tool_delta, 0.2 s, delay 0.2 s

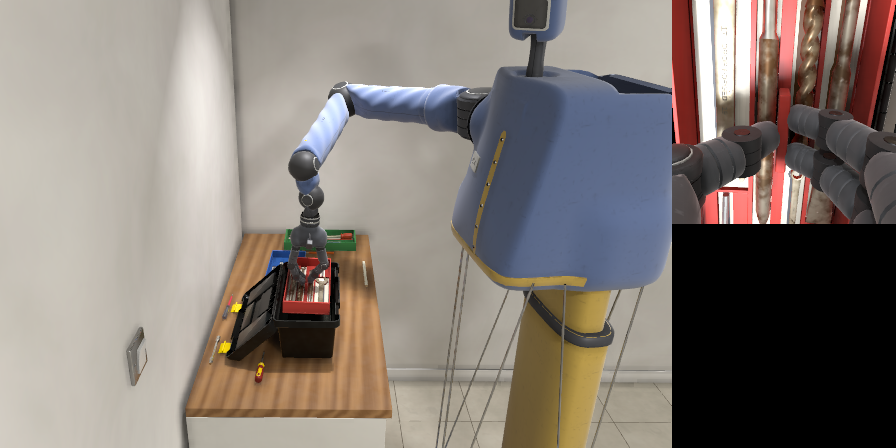R -81 870 1619, -6 100 -4, -100 -6 0, 2, tips 0 -14 176, 15 11 178, -15 10 177. Base. Camera 1061, 1 39 92, 100 -1 0

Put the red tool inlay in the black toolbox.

R497496567499501500498t500523488i500480490m500482491 B500500500
